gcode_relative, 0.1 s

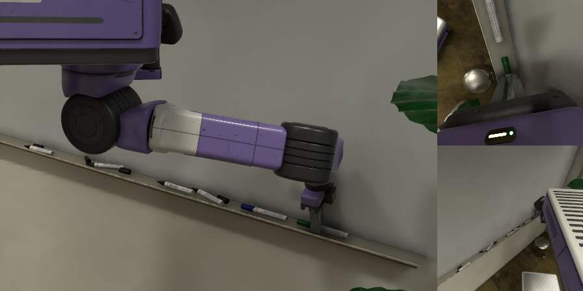R 866 147 876, 22 22 -95, 67 67 31, 15. Camera 256 -986 1548, 26 90 -34, 96 -26 4

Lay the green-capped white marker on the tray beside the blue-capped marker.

G91 G1 X0.0 Y0.0 Z0.0 A0.0 B0.0 C0.0 S29.6
